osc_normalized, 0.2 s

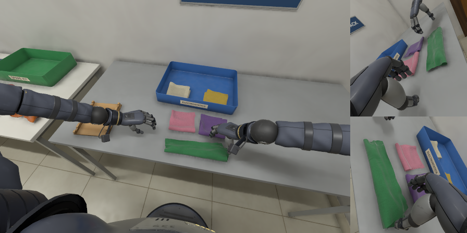R 442 -132 81, -5 -4 -100, 71 70 -6, 85, tips 15 -3 125, 21 97 126, 4 97 125, -12 97 122, -27 97 106. L 462 208 68, 15 -34 -93, -38 85 -37, 50, tips 15 -15 124, 21 -79 125, 4 -79 125, -13 -79 122, -28 -81 109. Base. Head 10 52. Camera 124 12 640, 60 11 -79, 17 -98 0

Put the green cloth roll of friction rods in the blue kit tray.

[-0.016, 0.126, -0.009, -0.003, -0.015, -0.215, -0.77, 0.000, 0.000, 0.000, 0.000, 0.000, 0.000, 0.000, 0.000, 0.000, 0.000, 0.000, 0.000, 0.000, 0.000, 0.000, 0.000, 0.000, 0.000, 0.000, 0.000, 0.000, -0.04, 0.000, 0.000, 0.000, 0.000, 0.000, 0.000, 0.000, 0.000, 0.000, 0.000, 0.000, 0.000, 0.000, 0.000, 0.000, 0.000, 0.000, 0.000, 0.000, 0.000]
